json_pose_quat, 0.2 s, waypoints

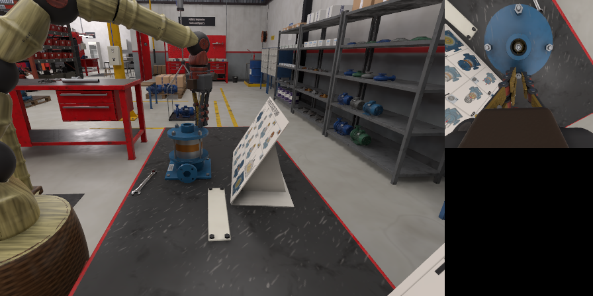R 579 320 186, 0 0 -100, -70 72 0, 13. Camera 552 -614 435, 11 93 -36, 99 -12 1
{"arm": {"position": [0.579, 0.320, 0.186], "rotation": [0.002, -0.376, 0.927, 0.001], "gripper": 0.013}}

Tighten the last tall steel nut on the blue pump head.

{"arm": {"position": [0.581, 0.320, 0.186], "rotation": [0.006, -0.462, 0.887, 0.001], "gripper": 0.027}}
